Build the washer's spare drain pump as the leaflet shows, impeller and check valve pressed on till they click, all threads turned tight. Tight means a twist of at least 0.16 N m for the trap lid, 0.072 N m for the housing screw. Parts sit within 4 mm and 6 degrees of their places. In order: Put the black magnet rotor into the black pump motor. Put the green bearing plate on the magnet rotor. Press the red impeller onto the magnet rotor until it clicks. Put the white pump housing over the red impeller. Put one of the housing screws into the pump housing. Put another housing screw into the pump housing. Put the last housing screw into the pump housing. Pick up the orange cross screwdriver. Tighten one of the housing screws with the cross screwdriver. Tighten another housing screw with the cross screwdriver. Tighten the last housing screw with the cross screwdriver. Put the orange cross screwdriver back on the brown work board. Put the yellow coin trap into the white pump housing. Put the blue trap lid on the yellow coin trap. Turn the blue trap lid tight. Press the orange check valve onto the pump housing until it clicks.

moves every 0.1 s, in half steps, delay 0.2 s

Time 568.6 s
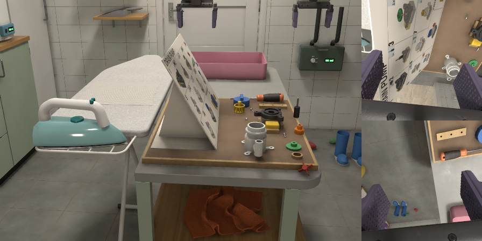C522 R606549582500600500401500512094e681503549 L511545563500600500599500489094e471494492

hold
R507500496 L500492500
R518500490 L500478500
R538500481 L500458500
R558500471 L500440500
R572500461 L500440500
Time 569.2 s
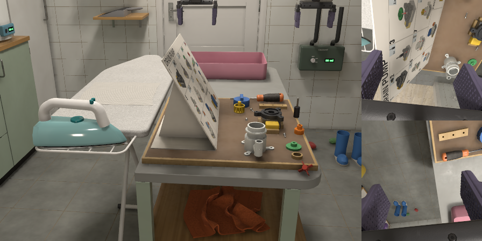C522 R610549580500600500401500512094e686503548 L511540563500600500599500488094e470491492

R581500455 L500454500
R582502454 L500476500
R579502459 L500490500
R561500469e560506471
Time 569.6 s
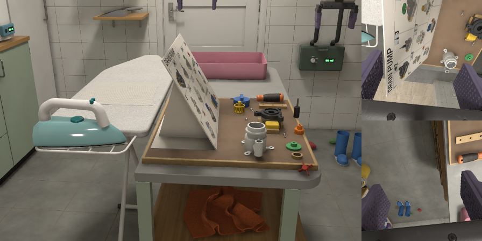C522 R627549571500600500401500512094e704504543 L511530563500600501599500488094e469485493

R541500479
R521500488
R508500494
hold
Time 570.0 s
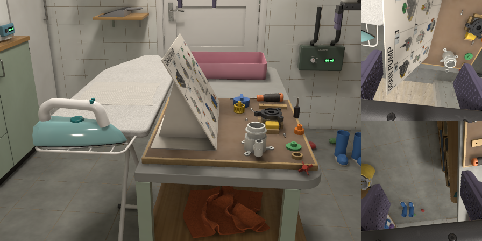C522 R637549566500600500401500512094e714505539 L511530563500600500599500488094e469485493

hold
hold
B500500503
B500501511
B500502522
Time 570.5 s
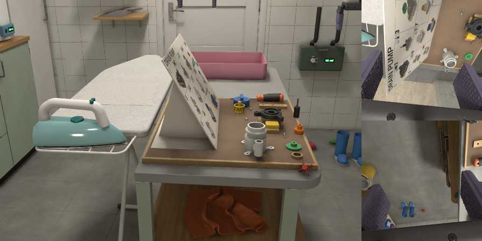C522 R637549565500600500401500511094e714505539 L511530563500600500599500489094e469485492

B500504534
B500505545
B500506554
B501506561
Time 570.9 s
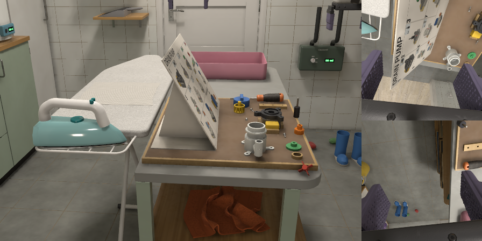C522 R625549567500600500400500502094e705505548 L500530552500600500600500498094e465485478

B501507568
B501508573
B502509577
B503508579
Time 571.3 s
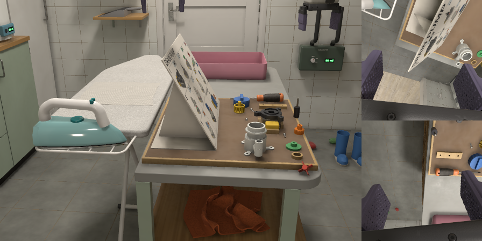C522 R601549567500600500402500482094e682505564 L481530528500600500598500518094e461485448

B503508579
B503508578
B504507574
B504506570
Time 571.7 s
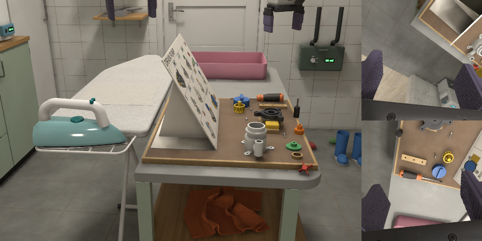C522 R572549562500600500409500459094e652505579 L465530495500600501591500541094e464485414

B503506564
B503505556
B503504547
B503503537
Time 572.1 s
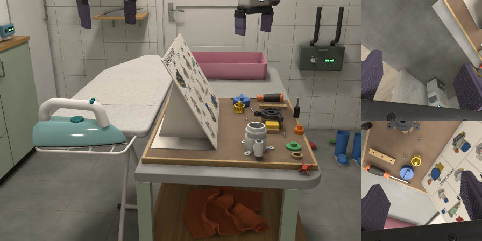C522 R552549554500600500417500444094e631505584 L458530470500600501583500556094e471485392

R500500500 B502502526
B501501515
hold
hold
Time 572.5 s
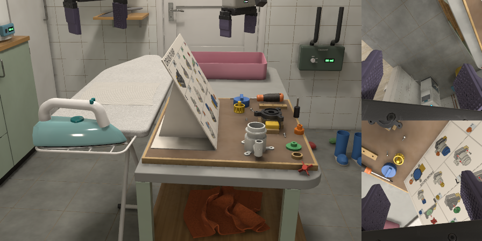C522 R541549549500600500424500436094e613505587 L456530455500600500576500565094e479485376

hold
hold
hold
R500508500e500508500 L500508500e500508500
R500524500e500522500 L500524500e500524500
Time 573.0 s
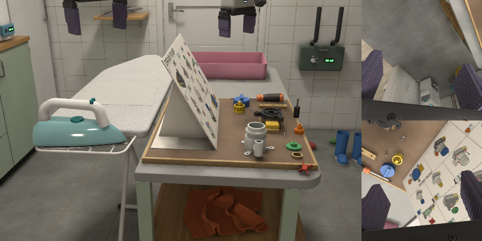C522 R541549549500600500424500436094e613505587 L456530455500600500576500565094e479485376

R500538500e500538500 L500540500e500538500
R500546500e500546500 L500546500e500544500
R500548500e500546500 L500546500e500546500
R500542500e500542500 L500542500e500544500
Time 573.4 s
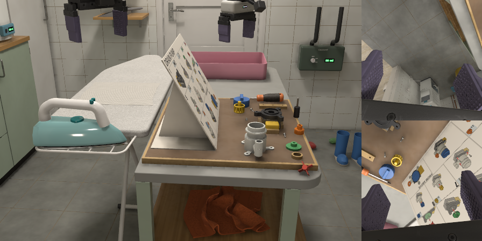C522 R541555549500600500424500436094e613512586 L456536455500600500576500565094e479492376

R500528500e500532502 L500528500e500532500
L500510500
hold
hold
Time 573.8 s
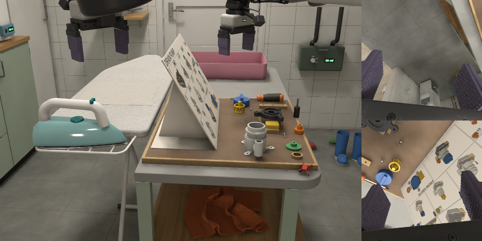C522 R541563549500600500424500436094e613519587 L456543455500600500576500565094e479499376

hold
hold
E497500
E482502
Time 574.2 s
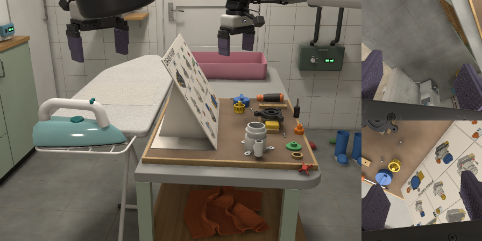C522 R541562549500600500424500436094e613519587 L456543455500600500576500565094e479499376

E456504
E425506
E394509
E369511
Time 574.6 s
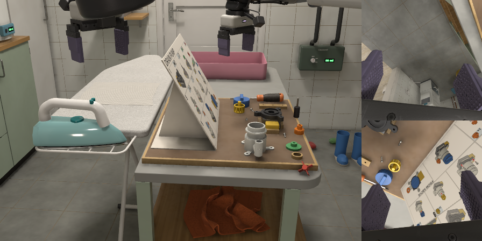C522 R541562549500600500424500436094e613519587 L456543455500600500576500565094e479499376

E351513
E341513
E341513
E351513
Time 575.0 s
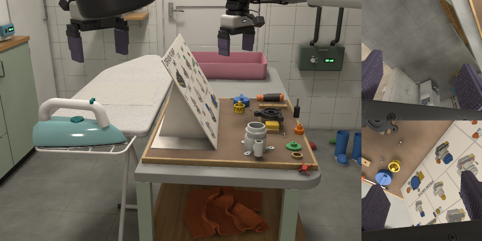C522 R541562549500600500424500436094e613519587 L456543455500600500576500565094e479499376

E369511
E396509
E428506
hold
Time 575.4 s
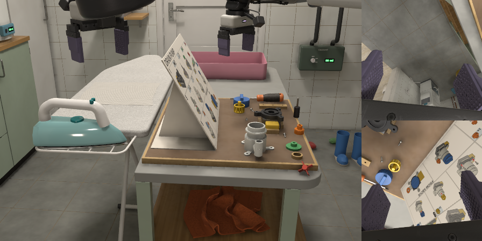C522 R541562549500600500424500436094e613519587 L456543455500600500576500565094e479499376

hold
hold
hold
hold
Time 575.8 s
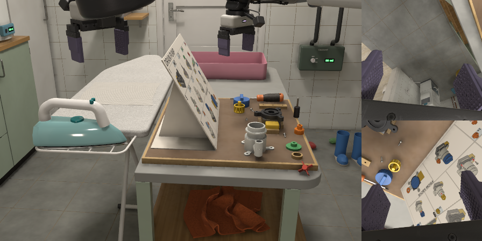C522 R541562549500600500424500436094e613519587 L456543455500600500576500565094e479499376

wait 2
R516510503500502500460
R534522507500504500460
R559538513500508500460
R578552519500512500500
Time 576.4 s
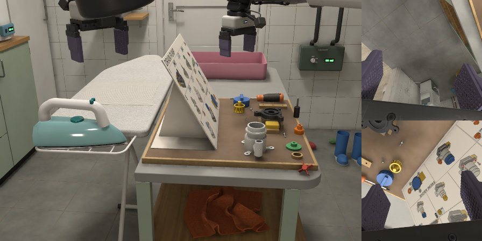C522 R544565549500600500423500437094e616520587 L456543455500600500576500565094e479499376

R594562520500514500460
R601564520500514500460
R602566522500514500467
R600566522501514498500
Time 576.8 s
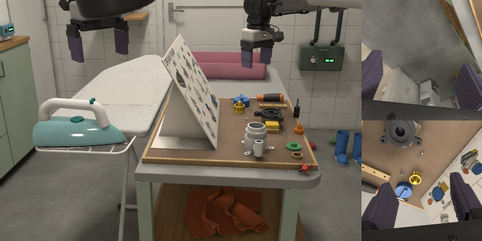C522 R563577554500600500417500444060e636524589 L456543455500600500576500565094e479499376

R600566522501514498500
R601566520500514500500
R596562520500514500500
R589558518500512500500
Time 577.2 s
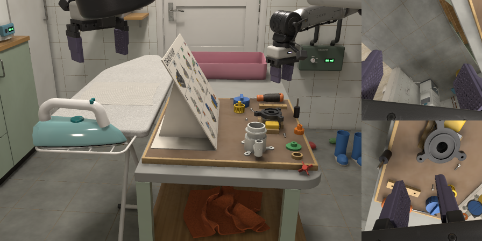C522 R585591558500600500411500454036e658525587 L456543455500600500576500565094e479499376

R565544514500508500500
R543528510500506500500
R520512504
hold
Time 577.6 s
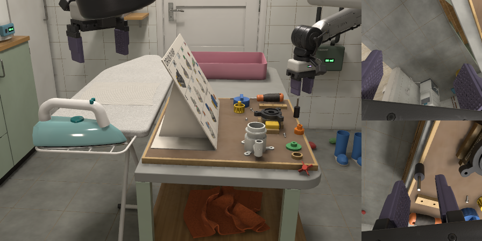C522 R599601562500600500408500460036e671523584 L457543455500600500576500565094e479499376

hold
hold
hold
R496504507500500500481
R491510514
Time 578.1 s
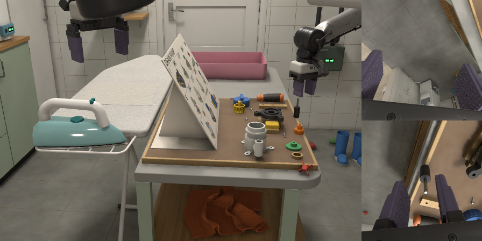C522 R600601562500600500408500460036e672523584 L456543455500600500576500565094e479499376

R489518520
R489526522
R493532517
R495534509
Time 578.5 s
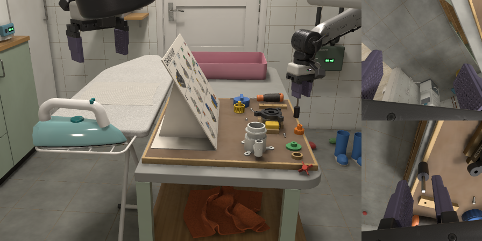C522 R598605565500600500408500460019e670524584 L456543455500600500576500565094e479499376

R499528504
R500518500
hold
hold
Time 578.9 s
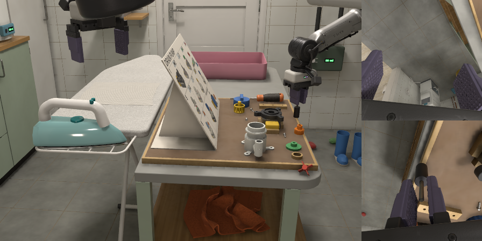C522 R598611567500600500408500460017e668527583 L456543455500600500576500565094e479499376

R500500500500500500483
hold
hold
hold
hold
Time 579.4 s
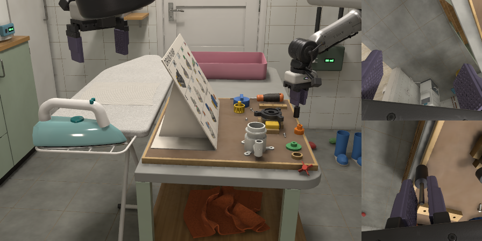C522 R598611567500600500408500460011e668527583 L456543455500600500576500565094e479499376

hold
hold
hold
R500490500
R498478499
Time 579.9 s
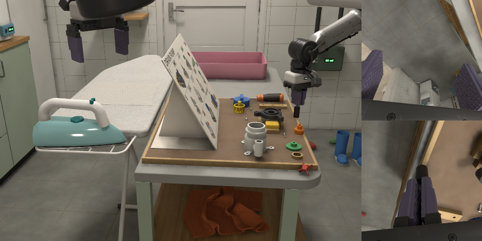C522 R598611567500600500408500460005e668527583 L456543455500600500576500565094e479499376

R489458494
R479440487
R463428478
R447430468
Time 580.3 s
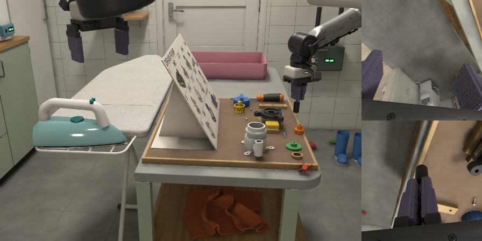C522 R595603565500600500408500460005e668524585 L456543455500600500576500565094e479499376

R430450457
R422476450
R425500453
R438516459
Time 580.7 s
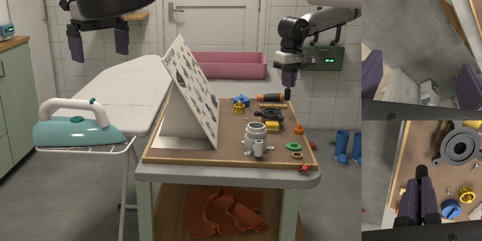C522 R582592556500600500408500460005e655527586 L456543455500600500576500565094e479499376

R459520472
R478516484
R493508496
hold
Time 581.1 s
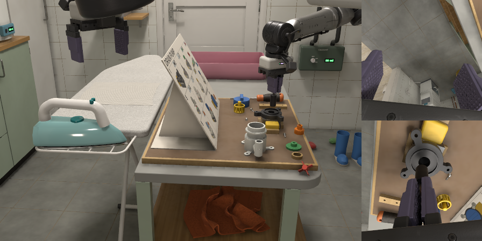C522 R572595550500600500408500460005e644533583 L456543455500600500576500565094e479499376

hold
R500500500
R500504500
R500508500
R500512500
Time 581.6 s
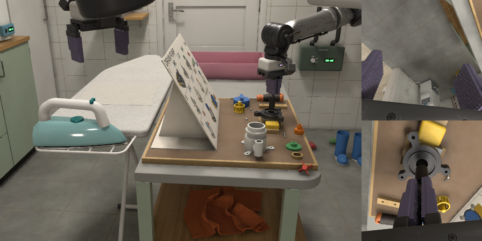C522 R572596550500600500408500460005e644533583 L456543455500600500576500565094e479499376

R500512500
R500512500
R500510500
R500510500
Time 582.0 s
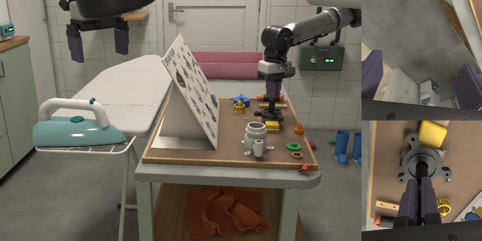C522 R572599550500600500408500460005e644534583 L456543455500600500576500565094e479499376

R501512498
R501512498
R500512500
R499510502
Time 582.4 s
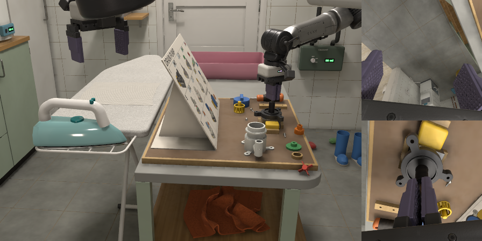C522 R572601550500600500408500460005e644535582 L456543455500600500576500565094e479499376

R500510500
R500510500
R500512500
R500512500
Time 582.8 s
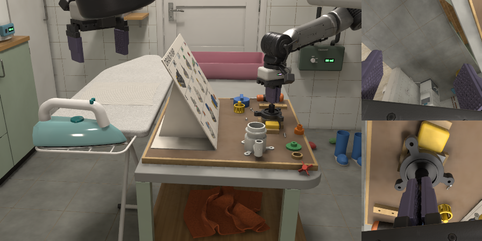C522 R572604550500600500408500460005e644536581 L456543455500600500576500565094e479499376

R500510500
R500510500
R500512500
R500512500
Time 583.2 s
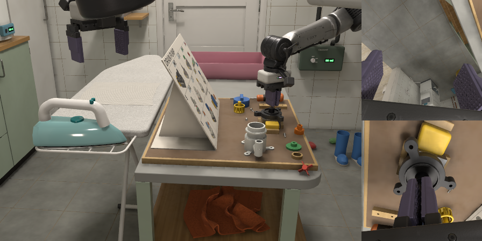C522 R572606550500600500408500460005e644537581 L456543455500600500576500565094e479499376

R500510500
R500510500
R500512500
R500510500
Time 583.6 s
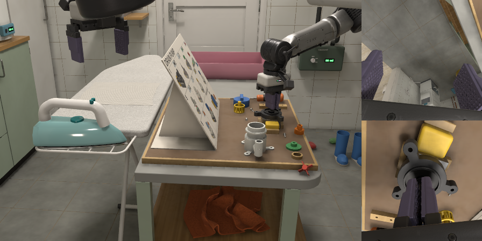C522 R572609550500600500408500460005e643538580 L456543455500600500576500565094e479499376

R500506500
hold
R500500500
hold
hold
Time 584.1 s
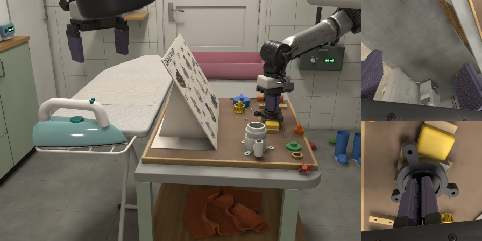C522 R572610550500600500408500460005e643538580 L456543455500600500576500565094e479499376

hold
hold
hold
R500500500500500500510
R500500500500500500508
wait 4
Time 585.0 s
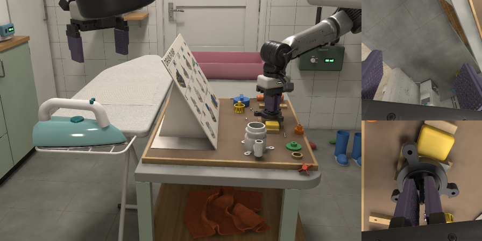C522 R572610550500600500408500460015e643538580 L456543455500600500576500565094e479499376

hold
R500492500
R500480500500500500523
R501464496
R503454490
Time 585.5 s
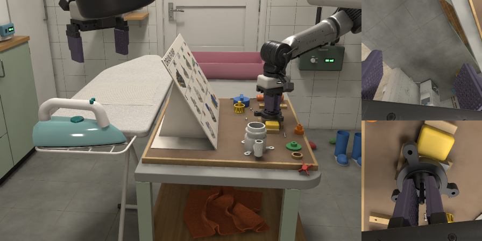C522 R572608550500600500408500460013e644537580 L456543455500600500576500565094e479499376

R506458487
R506468489
R502482492
R501494496
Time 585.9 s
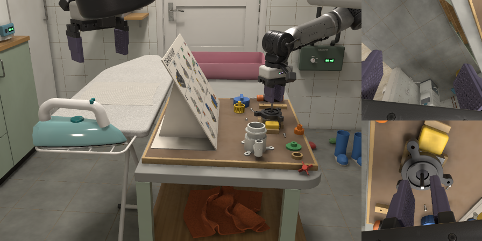C522 R573600548500600500408500460033e645535582 L456543455500600500576500565094e479499376

hold
hold
R504506482500496500512
R508510461500488500500
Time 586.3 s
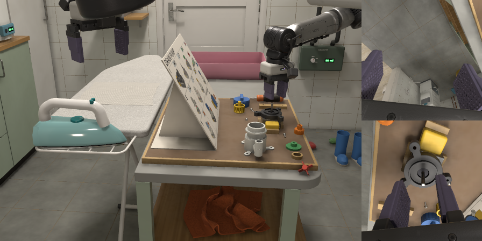C522 R573598547500600500408500460036e645535582 L456543455500600500576500565094e479499376

R516516430500478500500
R524522407500468500500
R527528389500462500500
R527528383500462500500
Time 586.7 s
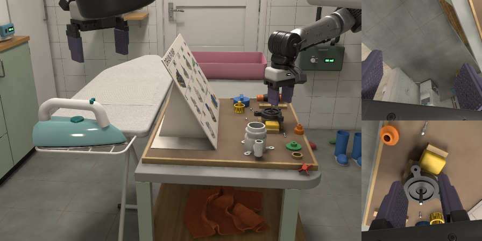C522 R576602533500600500415500447048e642539579 L456543455500600500576500565094e479499376

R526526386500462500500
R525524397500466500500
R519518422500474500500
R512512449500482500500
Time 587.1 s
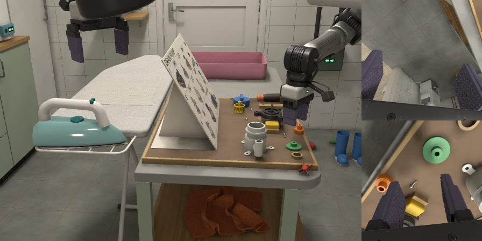C522 R582607512500600500432500427048e637546572 L456543455500600500576500565094e479499376

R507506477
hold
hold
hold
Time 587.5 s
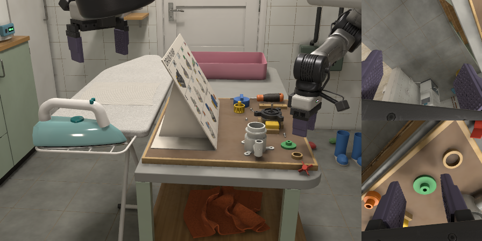C522 R584609502500600501440500420048e633551566 L456543455500600500576500565094e479499376

R492500506
R486500512
R482498515
R485498514
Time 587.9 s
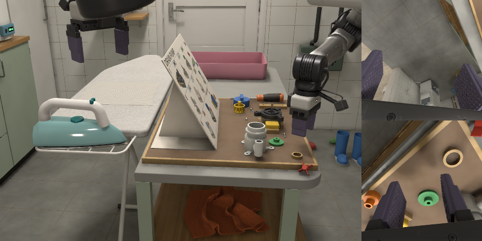C522 R583609504500600500440500420048e632550567 L456543455500600500576500565094e479499376

R491500510
hold
hold
hold
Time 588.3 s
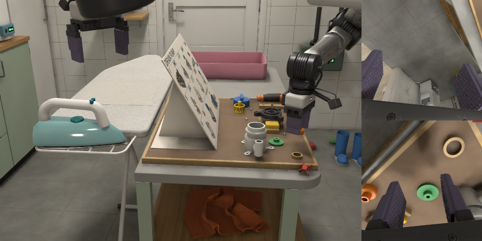C522 R581609506500600500440500420048e631549568 L456543455500600500576500565094e479499376

R497500503500492500500
R493500508500480500500
R486500519500466500500e486482517
R484500524500456500500
R483500526498452499500
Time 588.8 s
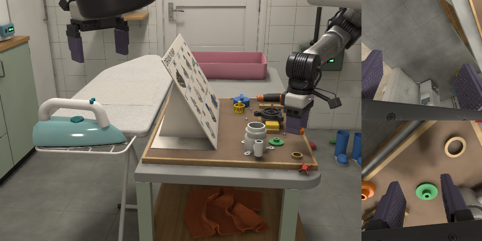C522 R580609507500600500448500415048e629547570 L456543455500600500576500565094e479499376

R481500526500452500500
R485500520500462500500
R490498512500476500500
R496500505500488500500
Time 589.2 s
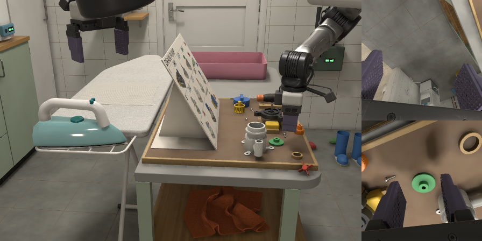C522 R576609512500600500480500402048e624541575 L456543455500600500576500565094e479499376

hold
hold
hold
R496506501500500500481
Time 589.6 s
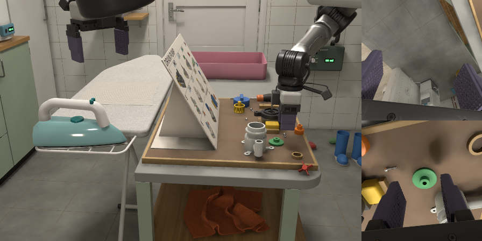C522 R575609514500600500488500401048e623540575 L456543455500600500576500565094e479499376

R489514501
R483526501
R479534502
R478538503
R482536503
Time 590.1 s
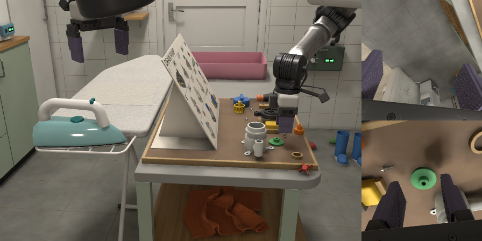C522 R572613514500600500488500401042e621541573 L456543455500600500576500565094e479499376

R489528501
R496518499
hold
hold
